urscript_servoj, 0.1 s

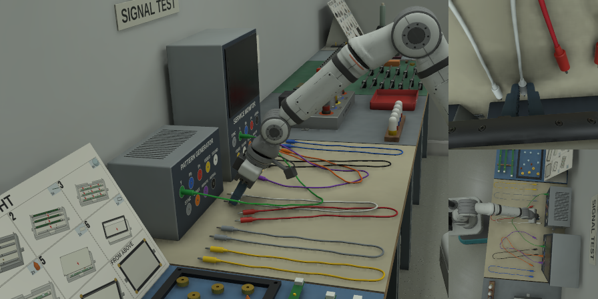R joints 3 23 107 -6 19 9, 671 -42 17, 50 -6 -86, 12 99 0, 12. Torso joints 259. Camera 380 1316 631, 21 -92 -33, -98 -20 -7
servoj([0.0565, 0.4086, 1.8681, -0.0977, 0.3365, 0.1508])
rq_move(228)
set_torso([0.259])

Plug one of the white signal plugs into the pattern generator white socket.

rq_move(255)
